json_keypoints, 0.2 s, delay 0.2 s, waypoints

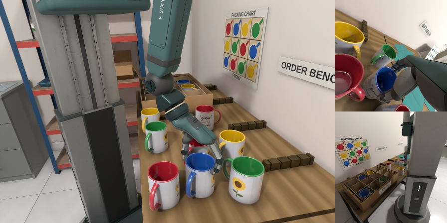R 438 115 95, 1 -4 -100, 95 31 0, 72, tips 15 4 125, 21 92 125, 4 90 125. Base. Camera 743 -205 442, -74 54 -41, 60 80 -5
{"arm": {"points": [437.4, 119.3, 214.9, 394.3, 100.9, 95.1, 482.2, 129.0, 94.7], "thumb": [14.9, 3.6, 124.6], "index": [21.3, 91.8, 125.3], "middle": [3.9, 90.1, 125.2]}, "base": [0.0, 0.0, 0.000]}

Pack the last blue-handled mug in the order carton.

{"arm": {"points": [437.2, 119.3, 264.9, 401.5, 103.2, 145.0, 475.1, 126.7, 144.8], "thumb": [17.1, 44.3, 117.7], "index": [20.2, 63.2, 122.5], "middle": [3.9, 76.6, 123.4]}, "base": [0.1, 0.0, -0.001]}
